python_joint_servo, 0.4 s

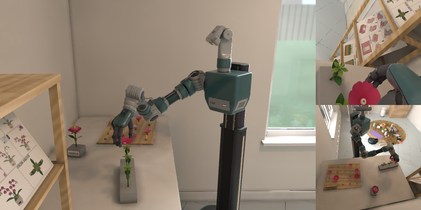R joints 58 22 -33 88 36 -90 18, 665 -94 218, 1 0 -100, 97 24 1, 66, tips 15 7 124, 24 88 125, 6 87 125, -10 43 56, -22 42 51. Torso joints 696. Base. Camera 1376 856 727, -67 -69 -28, -72 69 0
arm.servo_j([1.004, 0.378, -0.574, 1.531, 0.634, -1.573, 0.322])
arm.gripper.move(0.066)
arm.move_thumb(0.015, 0.007, 0.124)
arm.move_index(0.024, 0.088, 0.125)
arm.move_middle(0.006, 0.087, 0.125)
arm.move_ring(-0.010, 0.043, 0.056)
arm.move_little(-0.022, 0.042, 0.051)
torso.move(0.696)
base.move(0.000, 0.000, 0.000)

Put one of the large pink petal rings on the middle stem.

arm.servo_j([0.981, 0.383, -0.576, 1.548, 0.627, -1.564, 0.330])
arm.gripper.move(0.051)
arm.move_thumb(0.015, 0.015, 0.124)
arm.move_index(0.023, 0.085, 0.126)
arm.move_middle(0.006, 0.083, 0.125)
